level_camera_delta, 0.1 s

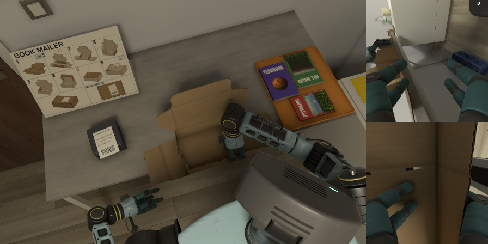R 99 1076 389, 5 98 -19, 24 -20 -95, 50, tips 18 -30 129, 19 36 131, -19 37 131, -19 -26 129. L -206 1127 227, 81 43 39, -42 90 -12, 61, tips 18 39 131, 19 -39 131, -19 -39 131, -19 39 131. Base. Camera 1977, -8 90 44, 100 9 0

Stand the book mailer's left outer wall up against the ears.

R501510500497500500509t500491502i500500500m500499500r500489502 L496526519503499489499i500500500m500500501r500500500 B500500500
